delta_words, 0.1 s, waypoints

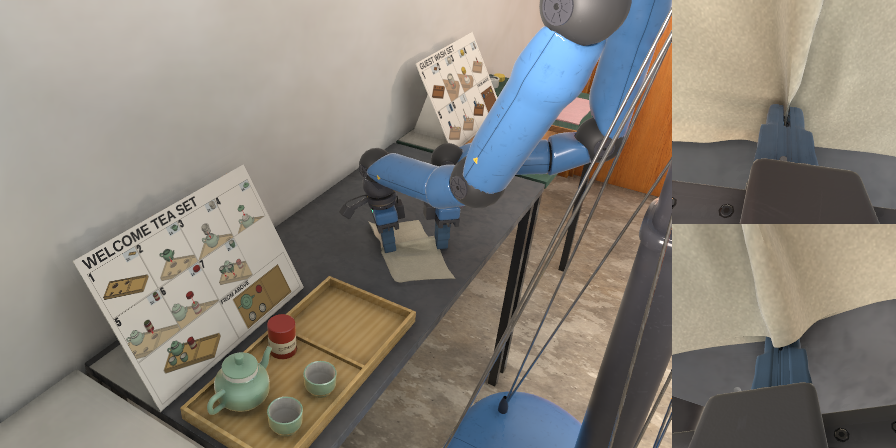R 261 850 1258, 3 100 0, -13 0 99, 1. L 133 848 1240, 18 98 2, 13 0 -99, 3. Base. Camera 863, 0 54 84, 100 -1 0

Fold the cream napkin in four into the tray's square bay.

R tipaway 0 close 1 L ccw 1 open 2 B500499500
